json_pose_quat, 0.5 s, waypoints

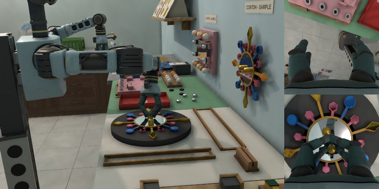R 442 -194 60, -23 -35 -91, -83 55 0, 0, tips 19 -9 127, 19 3 125, -19 17 131, -19 -17 130. L 383 395 227, 0 0 -100, 0 -100 0, 112, tips 19 66 131, 19 -66 131, -19 -66 131, -19 66 131. Base. Camera 53 -1240 488, 31 90 -29, 94 -34 -4
{"right": {"position": [0.442, -0.194, 0.060], "rotation": [0.191, 0.461, -0.861, 0.103], "gripper": 0.000, "thumb": [0.019, -0.009, 0.127], "index": [0.019, 0.003, 0.125], "middle": [-0.019, 0.017, 0.131], "ring": [-0.019, -0.017, 0.130]}, "left": {"position": [0.383, 0.395, 0.227], "rotation": [0.000, 1.000, -0.001, -0.001], "gripper": 0.112, "thumb": [0.019, 0.066, 0.131], "index": [0.019, -0.066, 0.131], "middle": [-0.019, -0.066, 0.131], "ring": [-0.019, 0.066, 0.131]}, "base": [0.000, 0.000, 0.000]}

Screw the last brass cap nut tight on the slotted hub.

{"right": {"position": [0.442, -0.194, 0.061], "rotation": [0.191, 0.460, -0.861, 0.103], "gripper": 0.013, "thumb": [0.019, -0.014, 0.129], "index": [0.019, 0.010, 0.127], "middle": [-0.019, 0.008, 0.127], "ring": [-0.019, -0.009, 0.127]}, "left": {"rotation": [0.000, 1.000, -0.001, 0.000]}, "base": [0.000, 0.000, 0.001]}
